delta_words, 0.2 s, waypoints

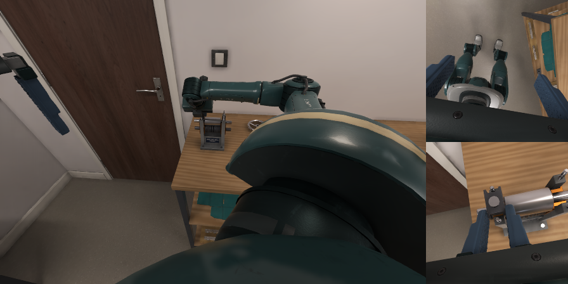R -51 376 616, 5 78 62, 100 0 -8, 24. L -242 126 130, 0 100 0, 58 0 81, 110. Base. Head -54 41. Camera 570, 0 66 75, 100 0 0

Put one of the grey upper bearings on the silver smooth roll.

R down 1 tipaway 0 close 15 L right 0 B500500500
